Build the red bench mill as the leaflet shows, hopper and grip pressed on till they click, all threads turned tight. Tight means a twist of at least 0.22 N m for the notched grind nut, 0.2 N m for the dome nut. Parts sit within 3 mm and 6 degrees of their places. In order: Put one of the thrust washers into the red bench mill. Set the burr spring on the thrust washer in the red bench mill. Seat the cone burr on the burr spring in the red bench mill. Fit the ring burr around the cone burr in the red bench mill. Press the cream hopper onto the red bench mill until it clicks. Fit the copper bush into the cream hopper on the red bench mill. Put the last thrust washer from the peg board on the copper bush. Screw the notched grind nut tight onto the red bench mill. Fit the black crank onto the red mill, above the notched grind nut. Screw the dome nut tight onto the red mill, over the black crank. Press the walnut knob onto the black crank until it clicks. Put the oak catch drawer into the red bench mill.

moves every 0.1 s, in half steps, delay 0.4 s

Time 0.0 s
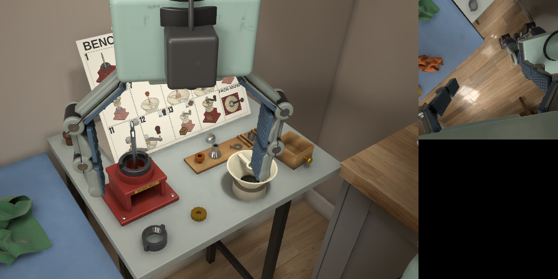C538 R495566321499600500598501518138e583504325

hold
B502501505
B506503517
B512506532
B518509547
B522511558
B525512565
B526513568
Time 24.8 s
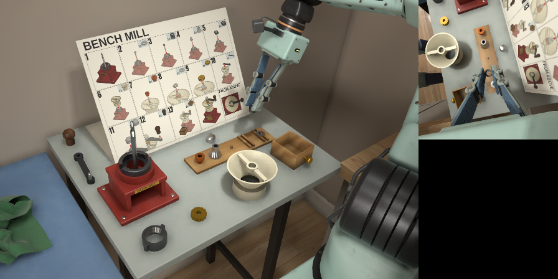C538 R533633464465591476443500582017e606560409

R423472441
R423474441
R423474441
R425474441
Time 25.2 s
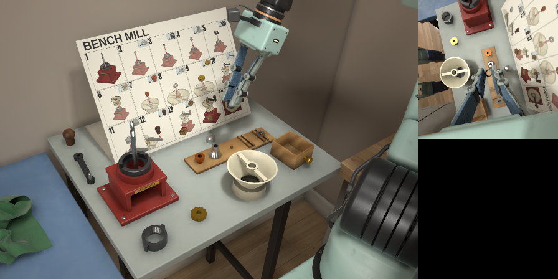C538 R517624452466591476442500582017e602550406

R425474441500498500500
R423474441
R423474441
R425474441
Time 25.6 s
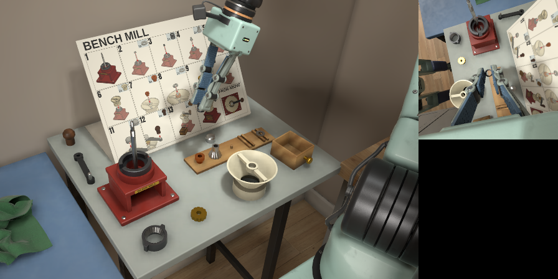C538 R499618439466591476442500582017e595543405

R428476444499498502500e451478494
R433478448
R446482461
R466488474
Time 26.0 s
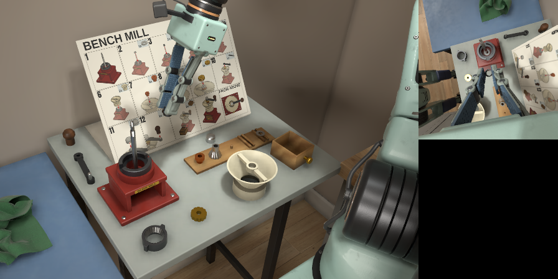C538 R482612425466591476441500581017e586538405

R484494486
R494496494
hold
hold
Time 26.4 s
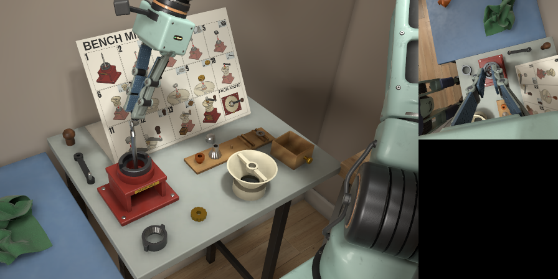C538 R469608415466591475441500580017e576533404

hold
R501504504
R501510504
R501512504
R502512501
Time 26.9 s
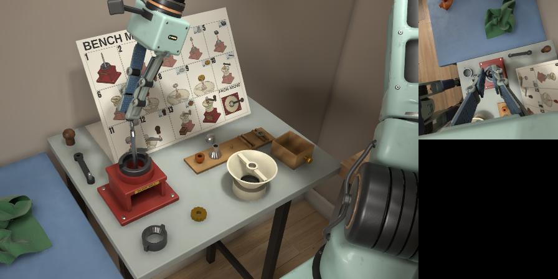C538 R468607414466591475441500580017e574533404

R500514500
R500520500
R500524500
R500526500
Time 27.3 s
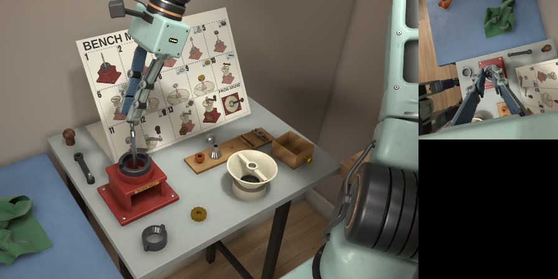C538 R468609415466591475441500580017e574534405

R500528500
R500532500
R500542500
R500556500
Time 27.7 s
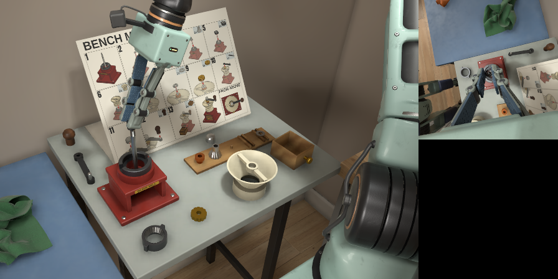C538 R468614415466591475441500580017e574535406

R501564498
R501562498
R500548500
R500532500
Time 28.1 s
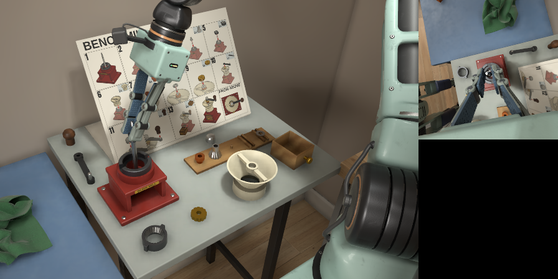C538 R468623415466591475441500581017e574538408

R500516500
hold
hold
R500500500500500500515
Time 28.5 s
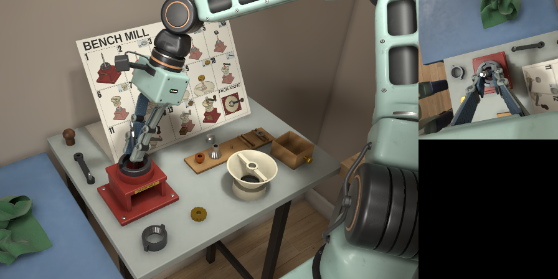C538 R468635415466591475441500581017e572542412

hold
hold
hold
R500498500
R500488500
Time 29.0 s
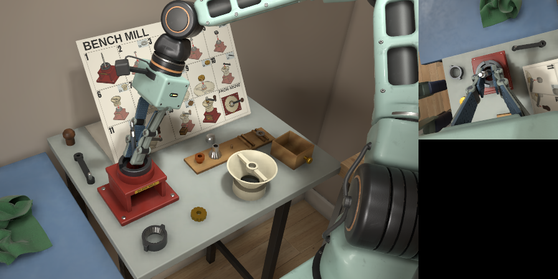C538 R468636415466591475441500581017e572543412

R500474500
R500450500
R500430500
R502418501
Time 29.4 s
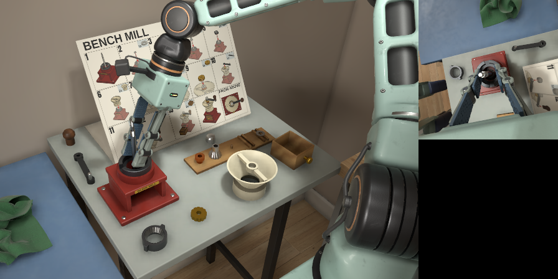C538 R468636415466591475441500581032e572543412

R499416502
R499432502e501474479
R503456503501500498500
R515486511501500496500
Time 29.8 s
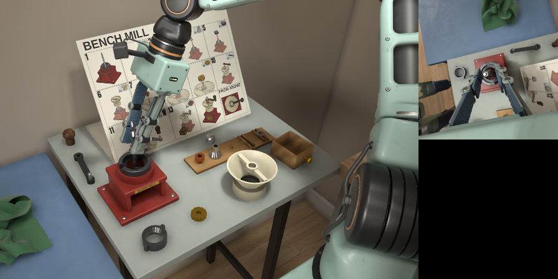C538 R468625415466591475441500581032e573539409

R528508524504500493500
R546526539506500489500
R560538547509502486500
R567542552511502485500
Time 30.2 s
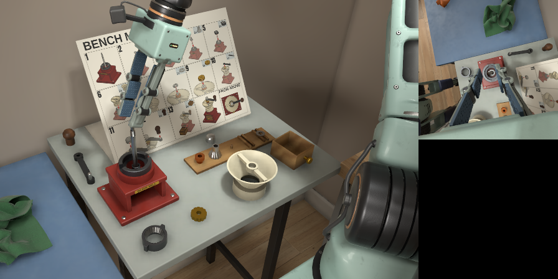C538 R468611415466591476441500581032e574534405

R570544555512502483500
R572544557512502483500
R569544559512502483500
R570544557513502481500
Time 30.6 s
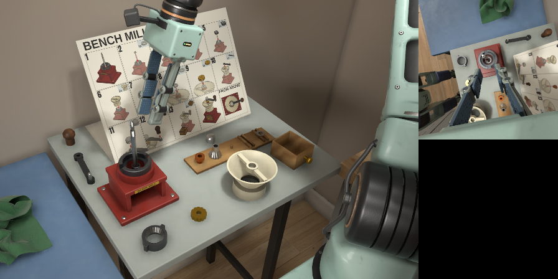C538 R478615423473594480441500581032e576533404

R570544557513502481500
R566550554514502484500
R560558547511502487500e498506506
R542566533508500490500
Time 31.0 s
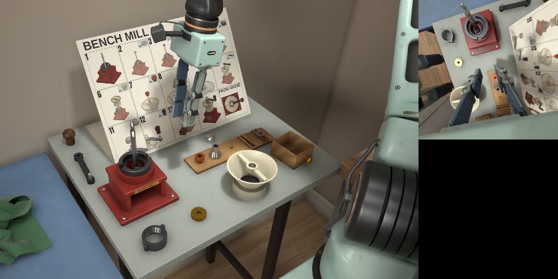C538 R493625435485598489443501582032e579534404

R523568518506500494500
R510554508
R503532503
R500514500
